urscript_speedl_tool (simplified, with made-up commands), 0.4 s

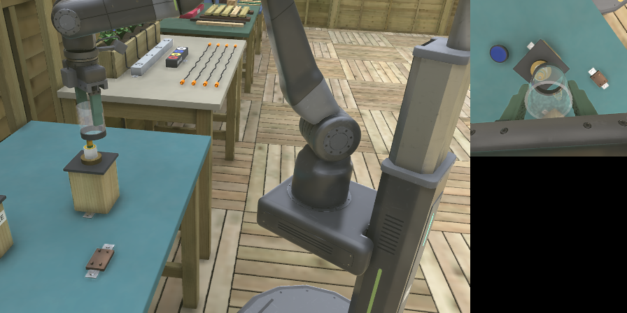R -312 379 866, 1 100 0, 69 -1 -73, 55. Base. Camera 628, 2 48 88, 100 -4 0

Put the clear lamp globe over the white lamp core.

speedl(in_tool([-0.010, -0.037, 0.117, -0.02, 0.01, -0.20]), a=5)
rq_move(142)
set_base([0.000, 0.000, 0.000])
